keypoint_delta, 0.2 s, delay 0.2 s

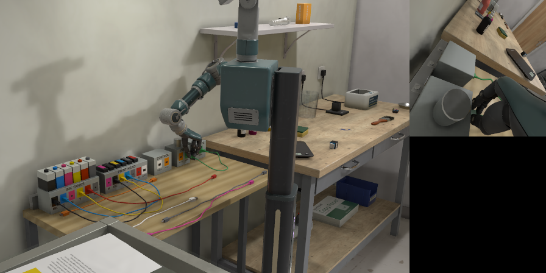R -46 693 2013, 5 100 3, 83 -6 55, 4, tips 14 35 125, 25 54 127, 6 54 125, -10 43 56, -22 42 51. Base. Camera 746, 1 29 96, 100 -2 0

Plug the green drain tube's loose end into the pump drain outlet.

R496500502503501503496501498t504528488i495483493m499488494r499500500l500500500 B500500500
